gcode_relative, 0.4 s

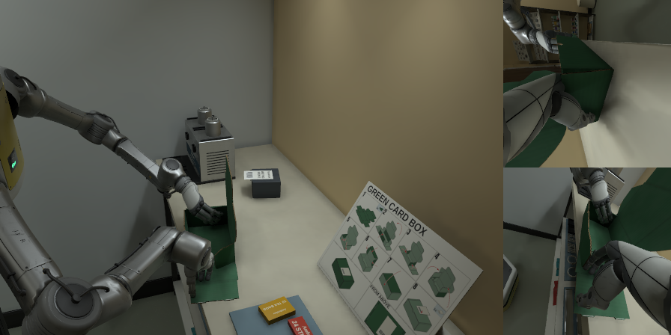R 522 -188 838, -9 5 -99, 46 89 1, 51, tips 13 16 133, 25 85 135, 8 82 134, -12 85 131. L 659 112 851, 77 -14 -62, 19 98 1, 5, tips 17 -42 134, 24 -63 134, 6 -63 134, -12 -63 131. Base. Camera 377 -1119 1651, 29 85 -43, 95 -32 -1

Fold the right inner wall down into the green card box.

T1 G91 G1 X6.6 Y3.2 Z12.0 A-1.1 B-3.6 C2.2 S53.1
T1 M100 (middle) -0.5 1.5 0.4
T2 G91 G1 X5.3 Y5.9 Z10.7 A1.5 B3.9 C1.7 S0.0
M100 (base) -0.1 0.0 -0.1
